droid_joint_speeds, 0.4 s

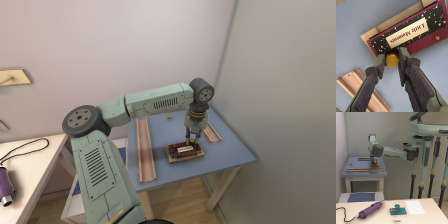R joints -30 101 76 117 73 97 117, 581 -213 60, 0 0 -100, 46 89 -1, 24. Torso joints 554. Base. Camera 241 -20 498, 78 -18 -60, -23 -97 0

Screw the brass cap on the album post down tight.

[0.01, 0.01, 0.01, 0.00, 0.00, 0.00, 0.12, 0.88, 0.000, 0.000, 0.000, 0.000]
